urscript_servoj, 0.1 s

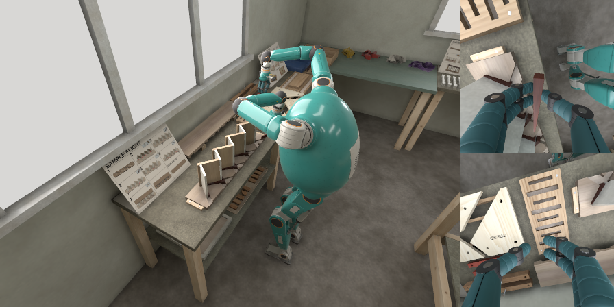R joints 101 92 -88 102 104 -82 -49, 451 -397 239, 0 0 -100, 19 98 0, 20, tips 0 -19 145, 12 18 147, -12 18 146. L joints 106 4 -83 97 -97 87 -82, 273 -146 125, 10 9 -99, -95 30 -7, 6, tips 0 12 145, 12 -11 146, -12 -10 146. Torso joints 463. Base. Camera -183 1094 1064, 39 -65 -65, -86 -51 -1
servoj([1.7573, 1.6081, -1.5280, 1.7810, 1.8128, -1.4309, -0.8584]) # right
rq_move(215) # right
set_thumb([0.000, -0.019, 0.145]) # right
set_index([0.012, 0.018, 0.147]) # right
set_middle([-0.012, 0.018, 0.146]) # right
servoj([1.8426, 0.0666, -1.4562, 1.6922, -1.6856, 1.5269, -1.4353]) # left
rq_move(243) # left
set_thumb([0.000, 0.012, 0.145]) # left
set_index([0.012, -0.011, 0.146]) # left
set_middle([-0.012, -0.010, 0.146]) # left
set_torso([0.463])
set_base([0.000, 0.000, 0.0000])

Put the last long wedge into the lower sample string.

rq_move(214) # right
servoj([1.8271, 0.0475, -1.5022, 1.6697, -1.7390, 1.4778, -1.5952]) # left
rq_move(255) # left
set_thumb([0.000, -0.010, 0.133]) # left
set_index([0.012, 0.007, 0.138]) # left
set_middle([-0.012, 0.007, 0.138]) # left
